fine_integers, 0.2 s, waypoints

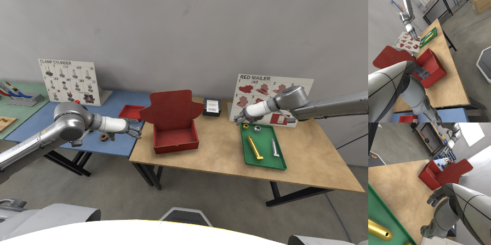R 612 -270 137, 26 5 -96, -14 99 1, 61, tips 12 13 134, 25 89 135, 7 91 135, -11 43 71. L 437 319 152, 16 6 -98, -34 94 0, 104, tips 9 10 133, 25 -111 135, 7 -113 135, -11 -43 71. Base. Head 6 50. Camera 131 9 670, 64 7 -77, 11 -99 0
61188,-27041,13661,-1925,28685,437,6059,1246,1314,13381,2523,8923,13525,666,9063,13524,-1059,4336,7130,43675,31946,15238,-5071,29255,417,10370,876,996,13306,2515,-11116,13528,697,-11267,13538,-1088,-4343,7148,0,0,0,1061,8712

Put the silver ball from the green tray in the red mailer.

63166,-31689,12541,-2525,28294,467,5728,1254,1362,13378,2524,8759,13522,666,8866,13525,-1059,4336,7125,43699,31921,15244,-5072,29261,425,10370,895,1016,13326,2518,-11278,13538,691,-11288,13536,-1053,-4389,7101,22,1,-3,1051,8707
